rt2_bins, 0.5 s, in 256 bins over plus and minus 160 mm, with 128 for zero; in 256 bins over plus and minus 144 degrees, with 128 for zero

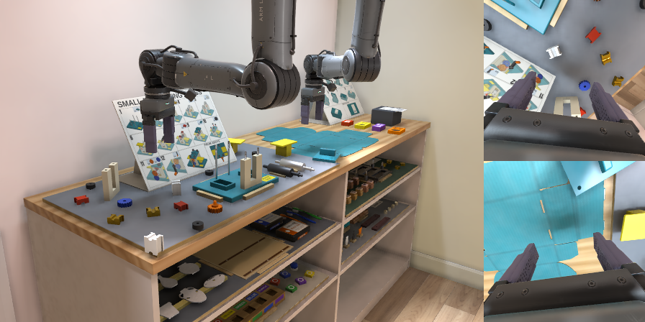R 349 -489 962, 0 0 -100, 0 100 0, 94. L 386 237 1006, 0 0 -100, -38 93 -1, 92. Base. Camera -498 977 1307, 60 -74 -30, -77 -63 0

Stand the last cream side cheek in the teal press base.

0 128 128 128 128 128 128 0 199 181 114 128 128 136 6 128 128 128
